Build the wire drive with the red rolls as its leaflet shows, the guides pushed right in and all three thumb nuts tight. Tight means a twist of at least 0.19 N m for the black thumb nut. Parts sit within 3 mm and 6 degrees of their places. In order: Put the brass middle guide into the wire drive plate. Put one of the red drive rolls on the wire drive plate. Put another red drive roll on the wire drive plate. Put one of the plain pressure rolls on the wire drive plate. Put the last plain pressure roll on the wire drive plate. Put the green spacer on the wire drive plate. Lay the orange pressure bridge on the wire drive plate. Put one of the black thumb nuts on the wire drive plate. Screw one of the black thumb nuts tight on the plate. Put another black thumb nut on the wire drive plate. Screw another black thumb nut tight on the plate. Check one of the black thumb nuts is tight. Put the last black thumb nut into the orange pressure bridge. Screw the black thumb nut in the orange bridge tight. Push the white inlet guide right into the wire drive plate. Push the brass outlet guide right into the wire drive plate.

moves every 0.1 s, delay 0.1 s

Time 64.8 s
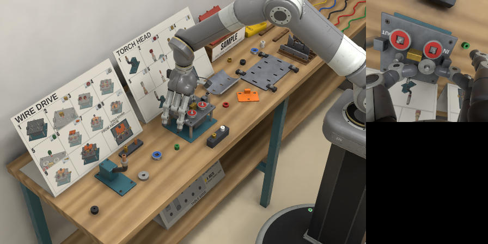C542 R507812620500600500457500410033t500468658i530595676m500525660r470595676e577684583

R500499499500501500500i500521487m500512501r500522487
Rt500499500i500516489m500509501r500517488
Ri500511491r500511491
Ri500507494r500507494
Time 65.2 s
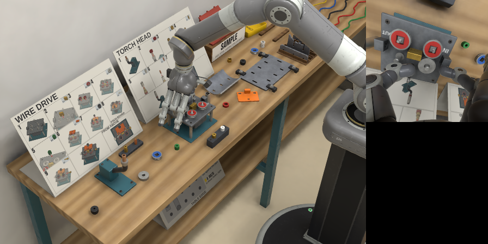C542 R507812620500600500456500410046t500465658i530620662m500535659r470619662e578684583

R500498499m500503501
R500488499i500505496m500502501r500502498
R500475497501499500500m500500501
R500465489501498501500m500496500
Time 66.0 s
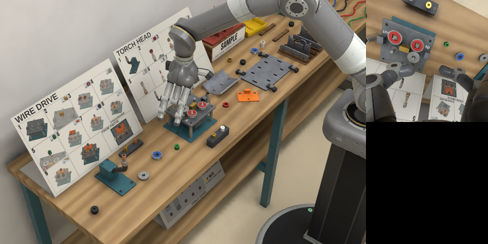C542 R506795607498600500464499407045t500465658i530624657m500533660r470624657e585675577

R493505443501489502500
R488511446501489502500
R482515450501489502500
R475521455500489503500
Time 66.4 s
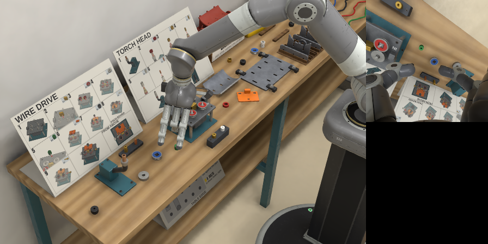C542 R502798583494600502480501402044t500465658i530624657m500533660r470624657e587673567

R468525461500488503500
R464528468500488503500e473528488
R462530473499489504500e473532490
R462530475499490504500e474535494
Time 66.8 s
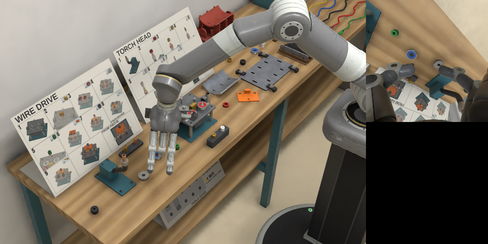C542 R488810566490600501498500400044t500465658i530624657m500533660r470624657e577682561

R465529478500491503500
R475527484500494503500
R486524491499496503500
R494513497499498502500
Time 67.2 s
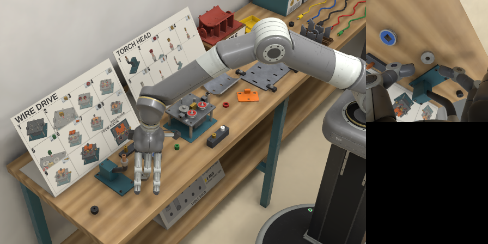C542 R475822557488599499509500400044t500465658i530624657m500533660r470624657e567698558

hold
hold
hold
R500511501
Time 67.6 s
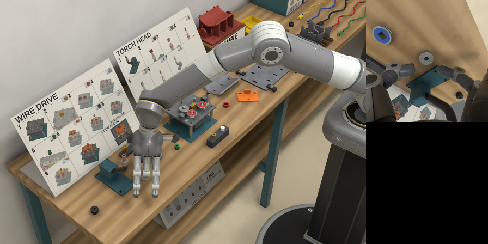C542 R474824556487599498511500401044t500465658i530624657m500533660r470624657e565700558

R500521501
R500523500
R499516500
R500508500
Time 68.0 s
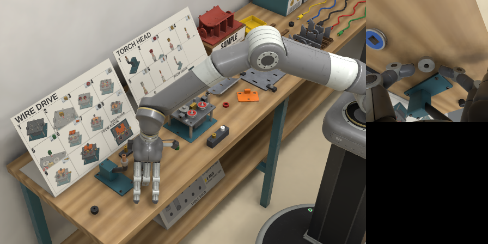C542 R474832556487599498511500401044t500465658i530624657m500533660r470624657e563704559

hold
hold
Rt500502500m500495500
Rt500503500
Rt500503500m500495500
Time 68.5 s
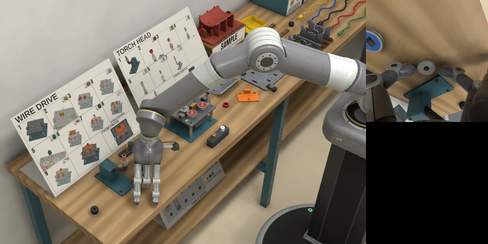C542 R474833556486599498511500401041t500466658i530624657m500531660r470624657e562706559

Rt500506500m500495500
Rm500495500
Rt500505500m500495500
Rm500495500
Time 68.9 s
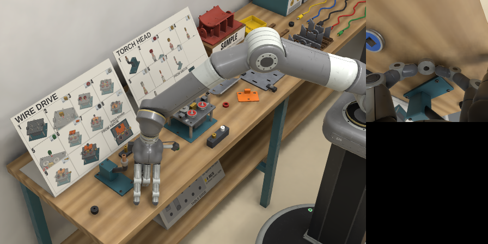C542 R474833556486599498511500401030t500471658i530624657m500525660r470624657e562706559

Rt500499499m500499499
Rt500501498i500498502m500495497r500499502
Rt500504497i500494505m500491496r500496504
Rt500504498i500493506m500494498r500493506
R500497501t500506498i500492506m500492498r500493506
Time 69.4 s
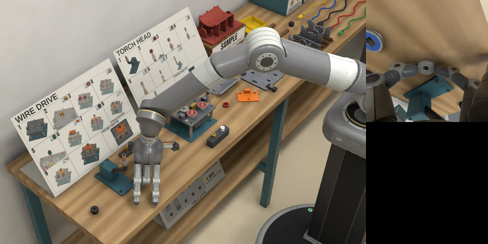C542 R474833556486599498511500401028t500471658i530623659m500523659r470624658e562706559

R500494501i500492506m500491497r500492506
R500490500t500507497i500492506m500490496r500492506
R500486500t500508497i500492505m500488495r500492506
R500483500i500492505r500492505
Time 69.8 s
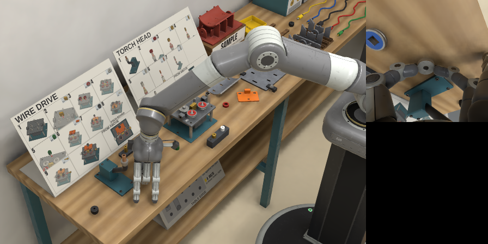C542 R474831557486599498510500401028t500471658i530613666m500523660r470614665e563704559

R500481500t500509496i500493504m500487494r500492505
R500475500i500492505r500493504
R501469500i500493504r500492504
R501459499
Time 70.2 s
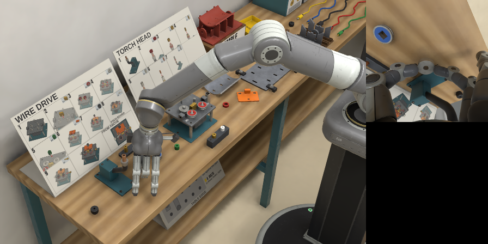C542 R474822557486599498511500401028t500471658i530604672m500523661r470605671e566699559

R500451499i500497501r500494503
R500446500i500497501r500494503
R501445501500501499500
R503446505500509499500i500497501r500497501
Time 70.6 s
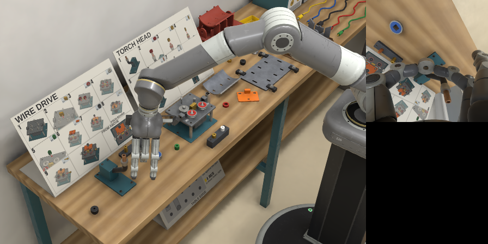C542 R474802557486599498511500401028t500471658i530598675m500523661r470597675e572689559

R506450510500519500500
R511464518500531500500
R516480525500541499500
R517495528500546499500
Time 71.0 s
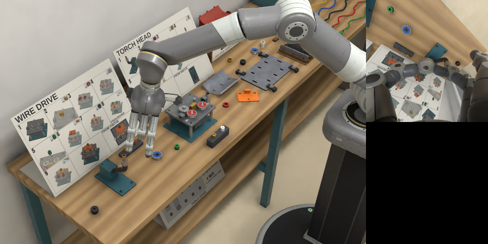C542 R477781562485599502482499402028t500471658i530595676m500523661r470594676e580680558

R516502529501547499500
R516507529501547499500
R516508528500546499500e497505488
R517509528500546500500
